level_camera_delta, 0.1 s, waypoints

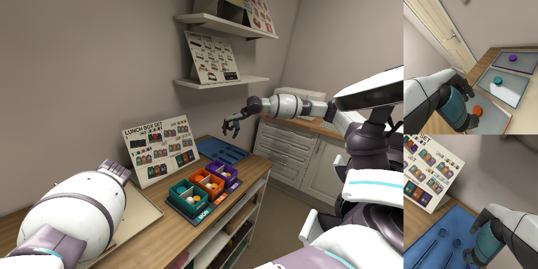R 219 472 1084, 0 100 0, -77 0 64, 26, tips 21 26 153, 22 90 155, 8 54 93. L -346 557 391, 1 100 0, 93 -1 38, 44, tips 22 -26 153, 34 -90 155, 9 -90 154. Base. Camera 628, 3 41 91, 100 -7 0

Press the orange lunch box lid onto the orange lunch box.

R500500499500499500500t500500500i500500500m500500500 L501523500500500500501t499501500i500500499 B500500500
